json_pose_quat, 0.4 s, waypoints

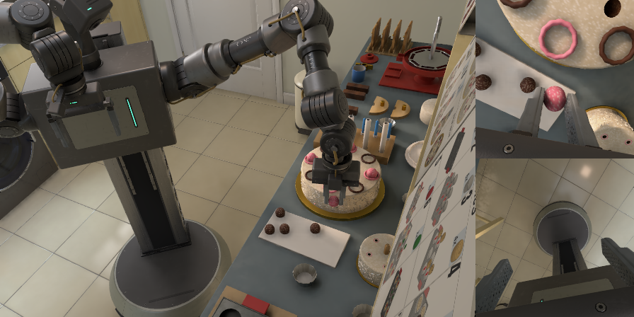R 317 0 1201, 0 0 -100, 0 -100 0, 110. L 463 547 949, 1 0 -100, 43 90 0, 26. Base. Camera 1135 226 1758, -74 10 -66, 22 97 -10
{"right": {"position": [0.317, 0.000, 1.201], "rotation": [0.000, 1.000, -0.001, -0.001], "gripper": 0.110}, "left": {"position": [0.463, 0.547, 0.949], "rotation": [0.003, 0.221, 0.975, 0.000], "gripper": 0.026}, "base": [0.000, 0.000, 0.000]}

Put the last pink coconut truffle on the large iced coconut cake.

{"left": {"position": [0.402, 0.564, 0.957], "rotation": [0.000, 0.221, 0.975, 0.000], "gripper": 0.024}}
